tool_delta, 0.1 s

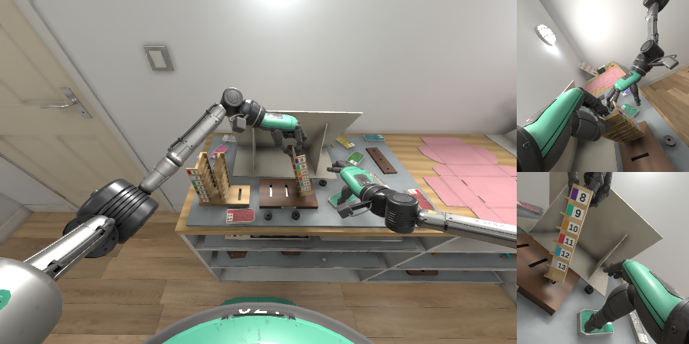R 253 447 349, -5 91 42, -12 -42 90, 96, tips 15 -12 123, 21 106 124, 4 106 125, -13 107 122, -28 104 102. L 105 334 389, 41 90 -14, -91 40 -8, 3, tips 15 -37 124, 24 -54 126, 6 -56 125, -10 -43 56, -22 -42 51. Base. Head 0 45. Camera 540, 0 74 68, 100 0 0

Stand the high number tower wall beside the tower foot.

R500500500t500500500m500500500r500500500 L499503500496500499497t502485495i498508497m499507497r500500500l501501501 B500500500
